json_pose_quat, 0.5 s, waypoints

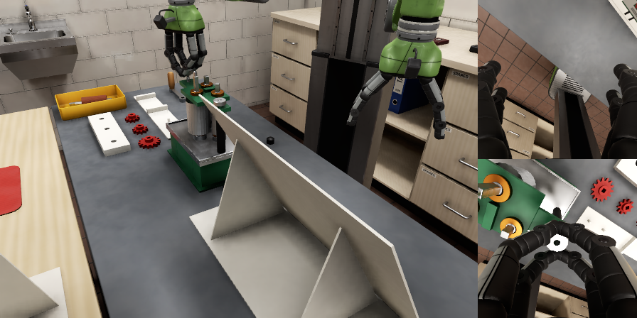R 518 -154 1076, 0 0 -100, 20 -98 0, 0, tips 20 -3 146, 18 3 146, -18 3 146, -18 -3 146. L 455 337 1059, 0 0 -100, 32 -95 0, 126, tips 18 74 147, 18 -74 147, -18 -74 147, -18 74 147. Base. Camera 1094 508 1345, -65 -56 -52, -65 76 -1
{"right": {"position": [0.518, -0.154, 1.076], "rotation": [0.000, -0.995, -0.103, -0.002], "gripper": 0.000, "thumb": [0.020, -0.003, 0.146], "index": [0.018, 0.003, 0.146], "middle": [-0.018, 0.003, 0.146], "ring": [-0.018, -0.003, 0.146]}, "left": {"position": [0.455, 0.337, 1.059], "rotation": [0.000, 0.987, 0.162, -0.001], "gripper": 0.126, "thumb": [0.018, 0.074, 0.147], "index": [0.018, -0.074, 0.147], "middle": [-0.018, -0.074, 0.147], "ring": [-0.018, 0.074, 0.147]}, "base": [0.000, 0.000, 0.000]}

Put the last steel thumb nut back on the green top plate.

{"right": {"position": [0.518, -0.153, 1.067], "thumb": [0.019, 0.003, 0.143], "index": [0.018, -0.007, 0.141], "middle": [-0.018, -0.006, 0.141], "ring": [-0.018, 0.006, 0.142]}}
